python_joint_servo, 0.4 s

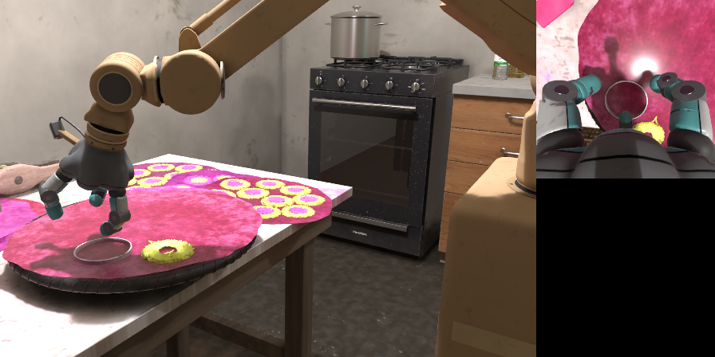R joints -37 58 126 -9 70 154, 653 426 815, 36 9 -93, -39 -89 -24, 71, tips 0 -46 119, 39 23 119, -39 23 119. Torso joints 26. Camera -2 901 1095, 53 -80 -29, -83 -55 0
arm.servo_j([-0.643, 1.009, 2.204, -0.160, 1.220, 2.693])
arm.gripper.move(0.071)
arm.move_thumb(0.000, -0.046, 0.119)
arm.move_index(0.039, 0.023, 0.119)
arm.move_middle(-0.039, 0.023, 0.119)
torso.move(0.026)

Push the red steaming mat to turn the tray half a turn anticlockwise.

arm.servo_j([-0.642, 1.111, 2.217, -0.159, 1.218, 2.691])
arm.move_thumb(0.000, -0.047, 0.119)
arm.move_index(0.040, 0.022, 0.119)
arm.move_middle(-0.040, 0.022, 0.119)
